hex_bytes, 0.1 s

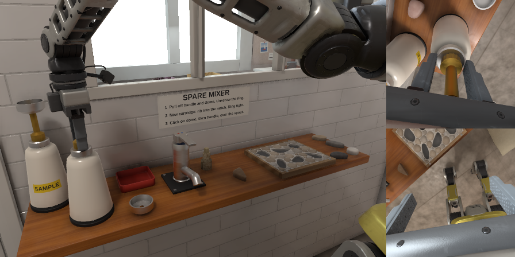R 378 29 712, 0 100 0, 100 0 -5, 110. L -255 215 534, 0 100 0, 55 0 -84, 40. Base. Camera 406, -1 34 94, 100 2 0

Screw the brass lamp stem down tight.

8008008008008008000007FA7FE8017FD7FE522A24800800800
